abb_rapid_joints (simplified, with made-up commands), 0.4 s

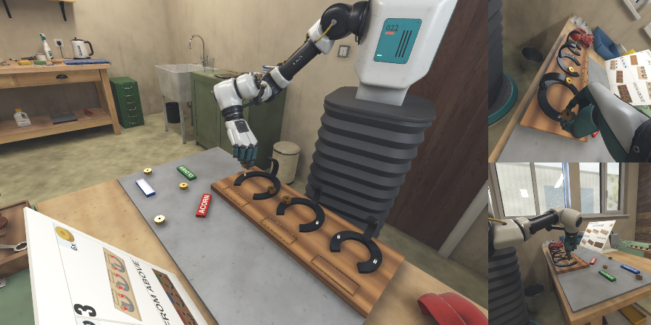R joints -3 43 117 70 -79 -44, 371 -285 81, 0 0 -100, 44 90 0, 10, tips 16 29 124, 16 62 125, 7 45 63, -10 42 56, -22 41 51. Torso joints 442. Base. Camera 910 48 447, -73 -46 -50, -55 83 5
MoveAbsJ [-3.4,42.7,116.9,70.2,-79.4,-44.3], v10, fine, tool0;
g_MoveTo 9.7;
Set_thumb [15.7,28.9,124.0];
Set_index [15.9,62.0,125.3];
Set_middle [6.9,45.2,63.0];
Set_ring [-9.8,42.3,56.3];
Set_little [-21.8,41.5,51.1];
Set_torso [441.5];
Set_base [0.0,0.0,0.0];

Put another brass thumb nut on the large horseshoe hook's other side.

MoveAbsJ [-3.4,40.6,115.7,69.2,-80.3,-46.3], v30, fine, tool0;
g_MoveTo 0.0;
Set_thumb [17.2,45.8,118.7];
Set_index [18.4,45.1,119.4];
Set_middle [6.8,45.3,63.0];
Set_ring [-9.8,41.8,56.6];
Set_little [-21.1,40.7,51.9];
Set_base [0.1,0.1,0.0];
